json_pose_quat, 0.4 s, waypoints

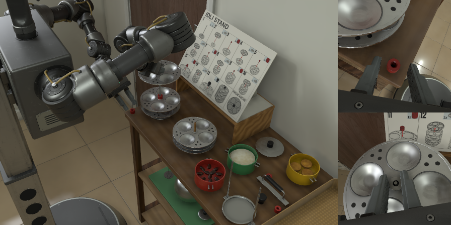R 517 -6 1090, 70 32 -64, 41 -91 0, 19. L 402 63 897, 24 -67 -70, -94 -35 0, 42. Base. Camera -102 -1129 1962, 39 65 -65, 86 -51 0
{"right": {"position": [0.517, -0.006, 1.090], "rotation": [0.090, -0.885, -0.193, -0.414], "gripper": 0.019}, "left": {"position": [0.402, 0.063, 0.897], "rotation": [0.221, 0.758, -0.527, 0.315], "gripper": 0.042}, "base": [0.000, 0.000, 0.000]}

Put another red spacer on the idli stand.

{"right": {"position": [0.517, -0.006, 1.002], "gripper": 0.000}, "left": {"position": [0.406, 0.050, 0.880]}}
